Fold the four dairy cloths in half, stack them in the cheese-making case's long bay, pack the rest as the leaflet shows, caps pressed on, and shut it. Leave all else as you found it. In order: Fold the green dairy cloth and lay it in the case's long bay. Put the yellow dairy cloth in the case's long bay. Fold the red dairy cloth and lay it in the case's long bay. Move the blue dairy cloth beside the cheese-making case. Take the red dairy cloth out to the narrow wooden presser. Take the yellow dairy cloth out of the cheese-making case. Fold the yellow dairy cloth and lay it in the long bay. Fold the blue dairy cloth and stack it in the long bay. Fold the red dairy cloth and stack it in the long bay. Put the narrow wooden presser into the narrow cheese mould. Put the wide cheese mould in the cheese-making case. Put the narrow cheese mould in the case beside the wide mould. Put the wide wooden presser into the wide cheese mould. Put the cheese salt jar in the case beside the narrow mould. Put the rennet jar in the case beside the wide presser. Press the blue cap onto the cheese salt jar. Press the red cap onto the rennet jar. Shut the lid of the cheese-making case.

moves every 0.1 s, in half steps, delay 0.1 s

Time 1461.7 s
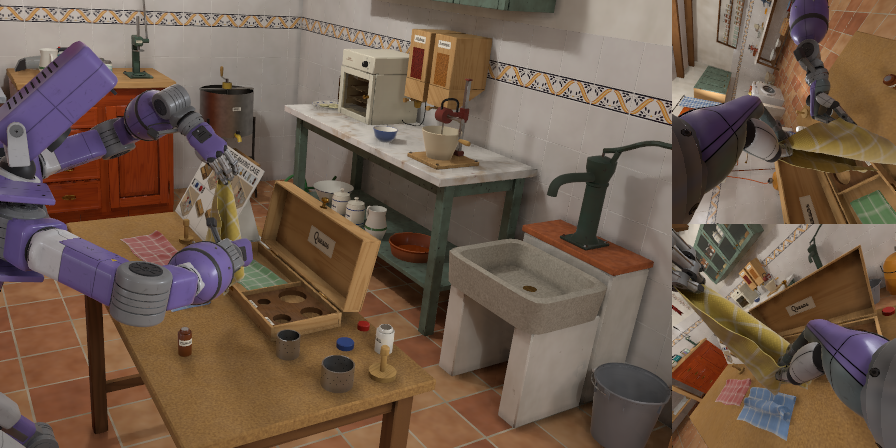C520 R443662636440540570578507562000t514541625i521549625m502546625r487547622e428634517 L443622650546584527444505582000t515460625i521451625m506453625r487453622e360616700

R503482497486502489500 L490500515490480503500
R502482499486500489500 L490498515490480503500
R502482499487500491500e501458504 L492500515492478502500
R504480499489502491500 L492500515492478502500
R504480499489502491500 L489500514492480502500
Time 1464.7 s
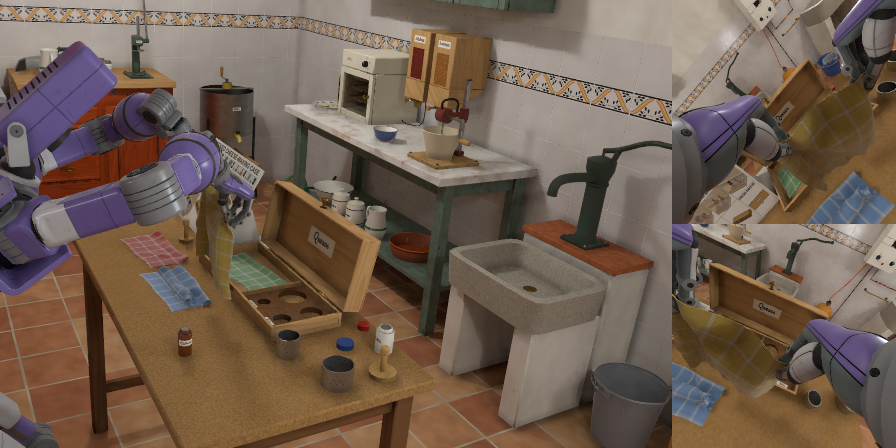C520 R449641634486597518586503551000t515542625i522550626m503546624r487547622e429595536 L429632671505599511403507475000t515459624i521451625m506453626r487453622e351616706

R501492502485502490500e497482526 L493516511492478502500
R501490504485502490500e498484528 L493516511490478503500
R501492504484500488500e500488527 L493516511490480503500
R503494503486500489500e501492523 L495516510492482502500
R501494502489502491500 L495512510494484502500
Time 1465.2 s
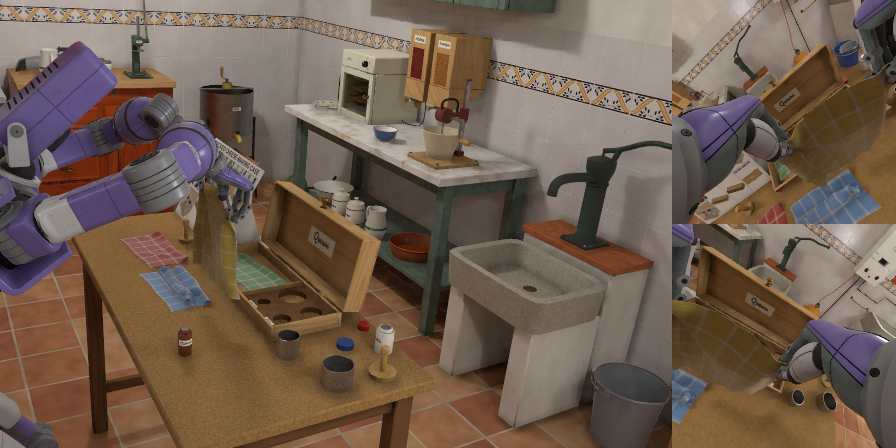C520 R450639634496600505586501550000t515542625i522550626m503546624r487547622e429591542 L427636674501600503410503457000t515459624i521451625m506453626r487453622e350618707

R501496502492502494500e502498512 L496510507496488501500
R501496502494500495500 L497504503496492501500
L498504501
hold
hold
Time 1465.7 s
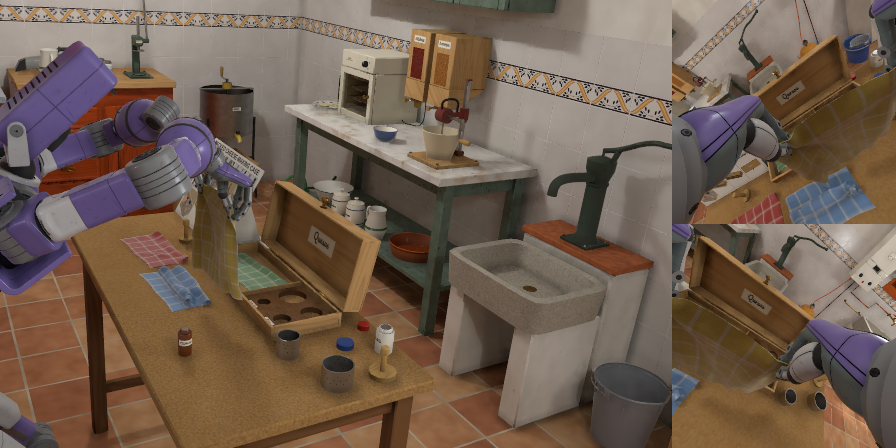C520 R450638634500600500587500550000t515543625i522550626m503546624r487547622e429591546 L426638675500600500413500450000t515459624i521451625m506453626r487453622e350619707

hold
hold
hold
hold
hold
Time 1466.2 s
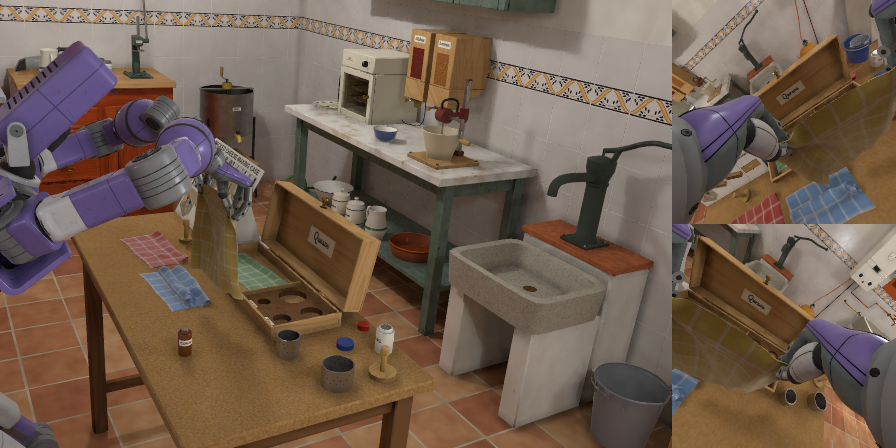C520 R450638634500600500587500550000t515543625i522550626m503546624r487547622e429591546 L426638675500600500413500450000t515459624i521451625m506453626r487453622e350619707

hold
hold
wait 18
B501504500
B501509500
B502516500
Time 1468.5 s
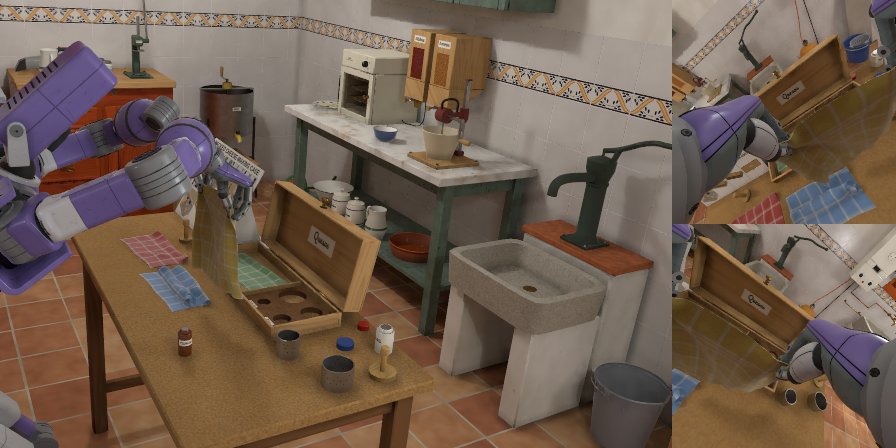C520 R450638635500600500587500550000t515543625i522550626m503546624r487547622e429591546 L426638675500600500413500450000t515459624i521451625m506453626r487453622e350619708

B503522500
B505527499
B505531499
L501500502 B506534499
B506536499
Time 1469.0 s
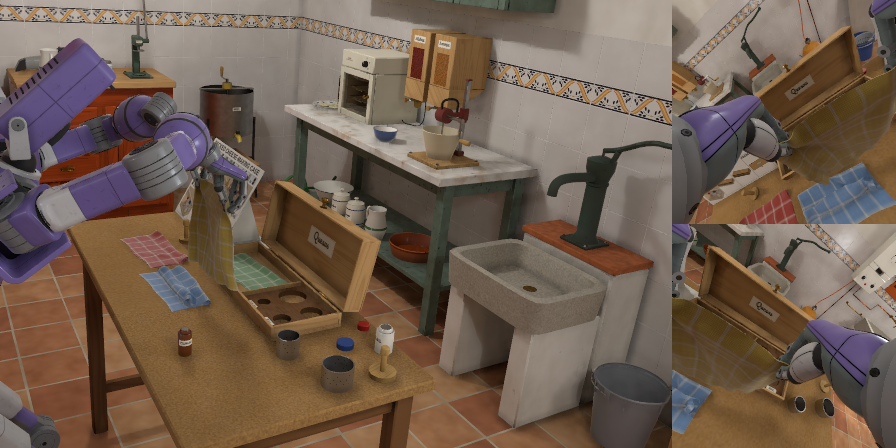C520 R445638647500600500587500550000t515543625i522550626m503546624r487547622e424591557 L421638688500600500413500450000t515459624i521451625m506453626r487453622e346619719

B506536499
R500500500 B505534500
B505531500
B504528500
B503523499
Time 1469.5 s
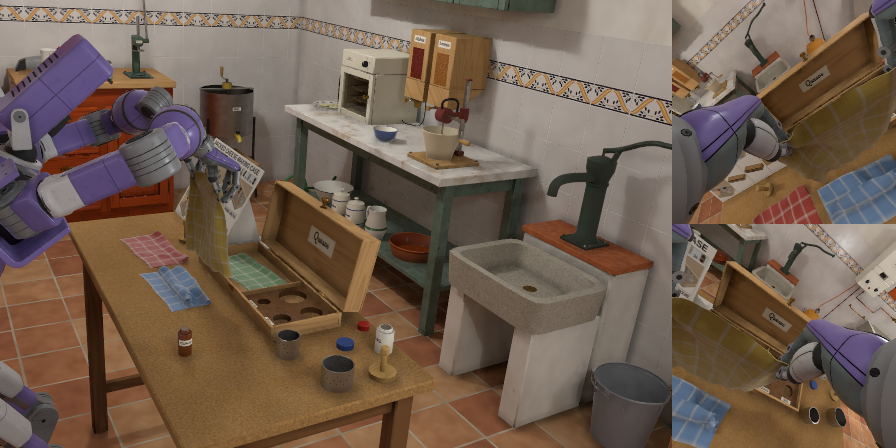C520 R439638665500600500587500549000t515543625i522550626m503546624r487547622e418591575 L415638705500600500413500450000t515459624i521451625m506453626r487453622e340619736

B503518499
B502512500
hold
hold
hold
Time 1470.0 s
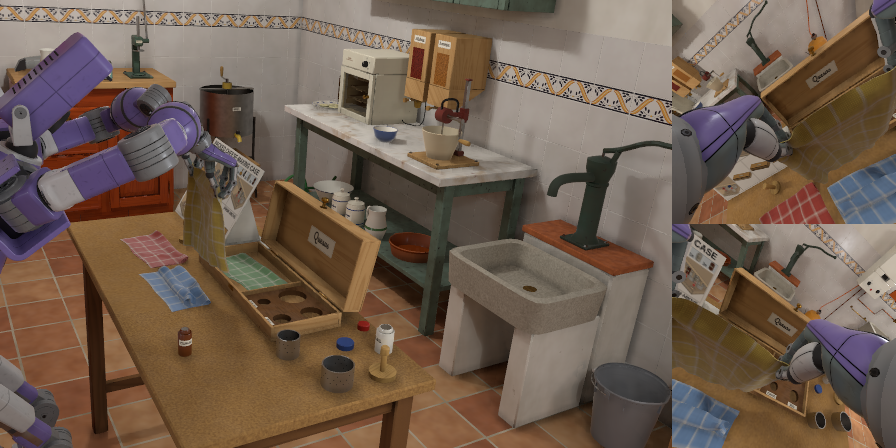C520 R436638671500600500587500549000t515543625i522550626m503546624r487547622e415591583 L412638712500600500413500450000t515459624i521451625m506453626r487453622e337619744

hold
hold
hold
hold
hold
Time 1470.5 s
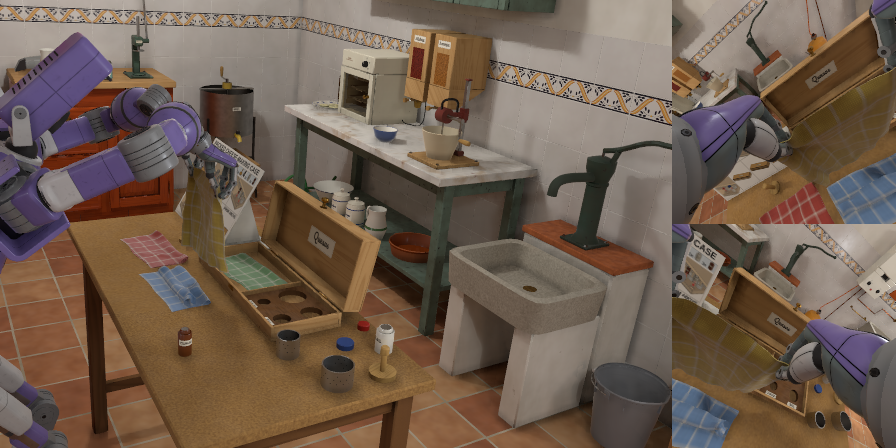C520 R436638671500600500587500549000t515543625i522550626m503546624r487547622e415591582 L412638711500600500413500450000t515459624i521451625m506453626r487453622e337619744

hold
hold
hold
hold
hold
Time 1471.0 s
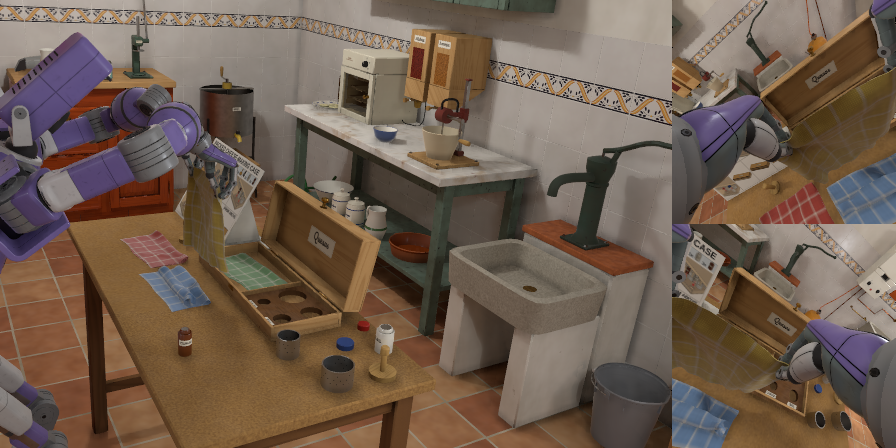C520 R436638671500600500587500549000t515543625i522550626m503546624r487547622e415591582 L412638711500600500413500450000t515459624i521451625m506453626r487453622e337619744

hold
hold
hold
hold
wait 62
R510502505 L508502506
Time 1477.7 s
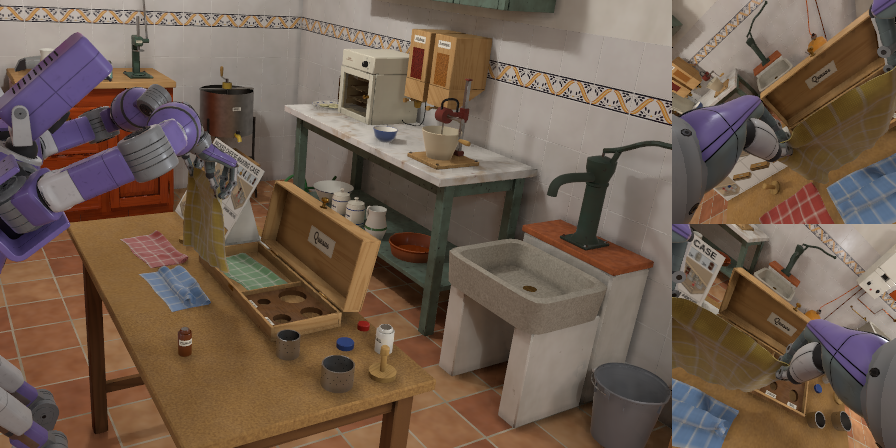C520 R436638671500600500587500549000t515543625i522550626m503546624r487547622e415591582 L412638711500600500413500450000t515459624i521451625m506453626r487453622e337619744

R520504511 L519504513
R531506520 L533506521
R540508523 L542508527
R546510528 L547510532
R546510528 L549510531
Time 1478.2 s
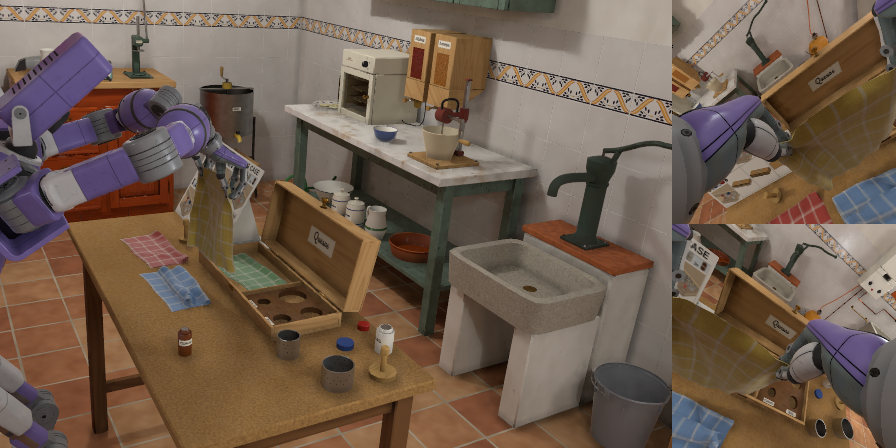C520 R444639675500600500587500549000t515543625i522550626m503546624r487547622e416592586 L420639716500600500413500450000t515459624i521451625m506453626r487453622e339620743

R548510528e505510532 L549510531
R548512529e505510536 L549510531
R551512531e505514536 L549512531
R550514529e506518540 L549514531
R550514529e504518541 L549514531
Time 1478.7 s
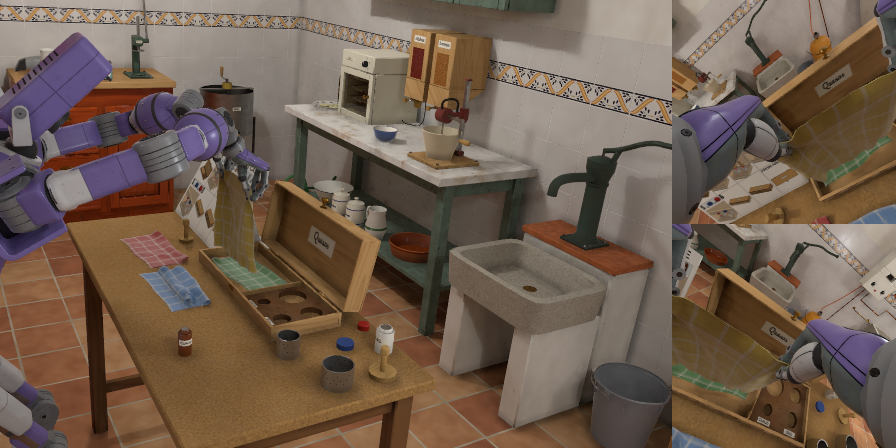C520 R457642683500600500587500549000t515543625i522550626m503546624r487547622e418596596 L433642724499600500413499450000t515459624i521451625m506453626r487453622e345620739

R548514529e502518541 L549514531
R548514529e500520544 L548516529
R548516529e499524546 L548516529
R548522528e498526549 L548520529
R545522526e495526547 L545520526
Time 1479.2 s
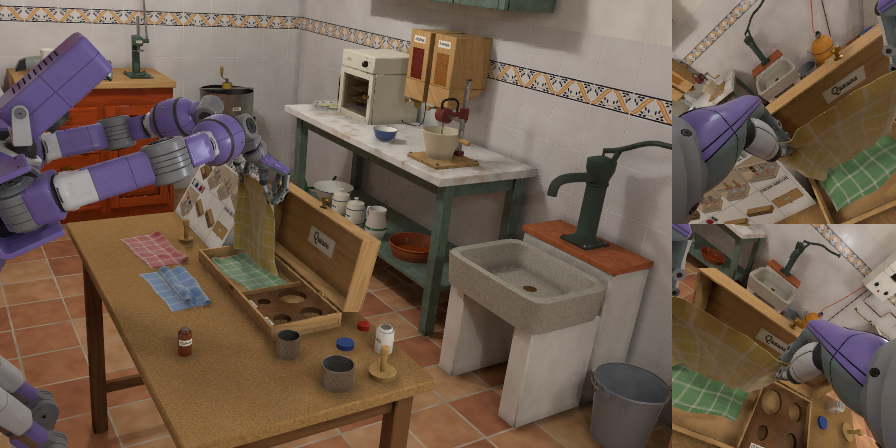C520 R469647691500600500587501549000t515543625i522550626m503546624r487547622e418601608 L446647732499600500413499451000t515459624i521451625m506453626r487453622e353621732

R540524523e492526544 L538524524
R533522519 L531522520
R523518514 L523518514
R515508508 L515508510
R507506504
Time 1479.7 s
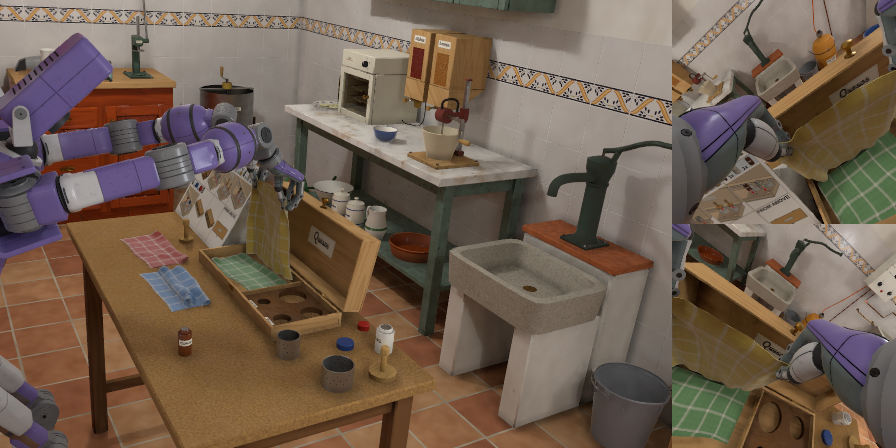C520 R478652696500600500587500549000t515543625i522550626m503546624r487547622e417608620 L454652737500600500413500451000t515459624i521451625m506453626r487453622e360621724

L501502502
hold
hold
hold
hold
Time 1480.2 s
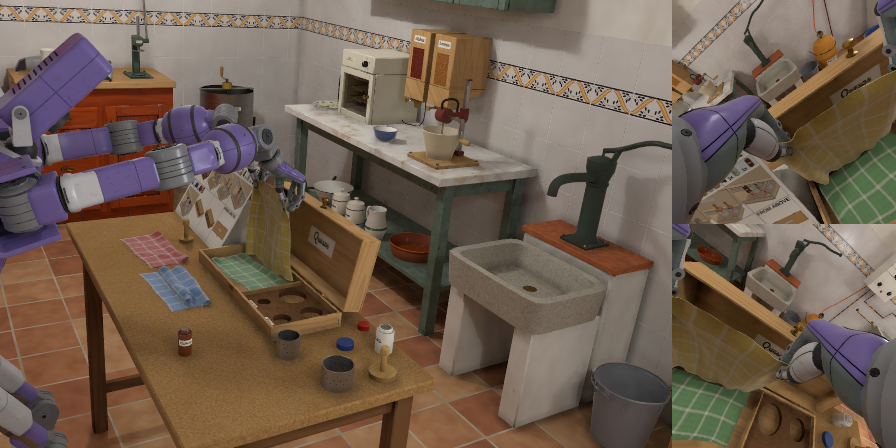C520 R479652696500600500587500549000t515543625i522550626m503546624r487547622e416609621 L455652738500600500413500450000t515459624i521451625m506453626r487453622e360621724

hold
L500500500
hold
hold
hold
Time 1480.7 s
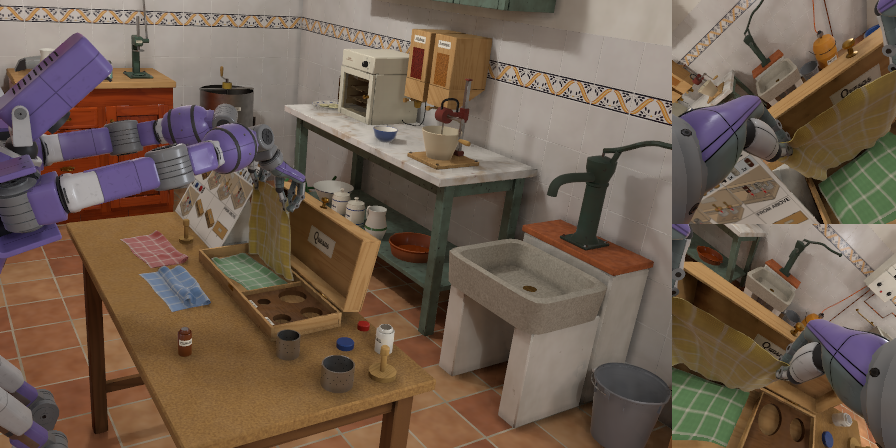C520 R479652696500600500587500549000t515543625i522550626m503546624r487547622e416609621 L455652738500600500413500450000t515459624i521451625m506453626r487453622e360621724

hold
R497504497 L498504499
R494508493 L493510496
R489514491 L488516493
R485518490 L483520491
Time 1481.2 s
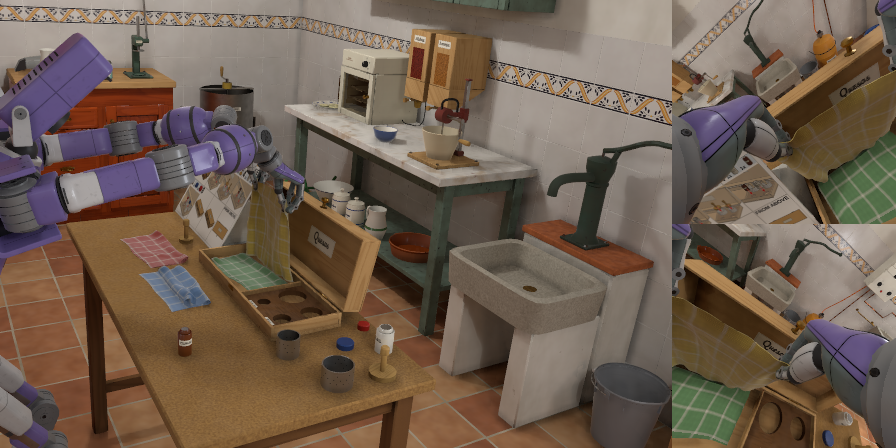C520 R478654695500600500587500549000t515543625i522550626m503546624r487547622e417609619 L454654737500600500413500450000t515459624i521451625m506453626r487453622e360622725

R480520489 L480520489
R480522487 L478520490
R479522485 L480522487
R479522485 L480522487
R480522487 L480524487e480508518
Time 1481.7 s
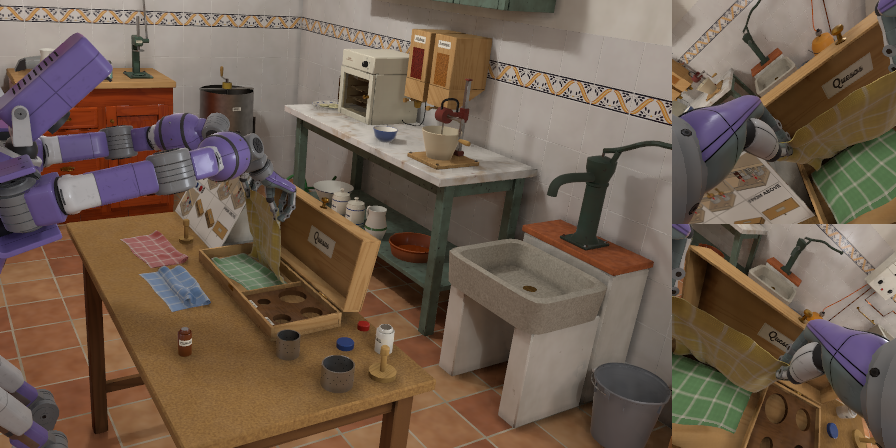C520 R472659692500600500587500549000t515543625i522550626m503546624r487547622e419608612 L449659734500600500413500450000t515459624i521451625m506453626r487453622e354627731

R480524489 L480524489
R480524487 L480524489
R480524487 L480524489
R481522487 L480522487
R480524487 L480522487
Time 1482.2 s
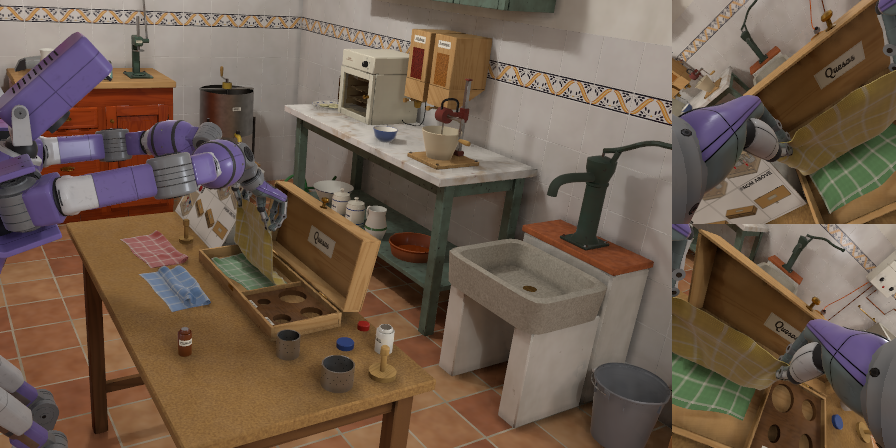C520 R467665689500600500587500549000t515543625i522550626m503546624r487547622e421609606 L443665731500600500413500450000t515459624i521451625m506453626r487453622e350630735

R481524487 L480524487
R482524489e501500483 L480524489
R480524489e501500483 L480524489
R480522487e501500483 L480524489
R480522487 L480522489
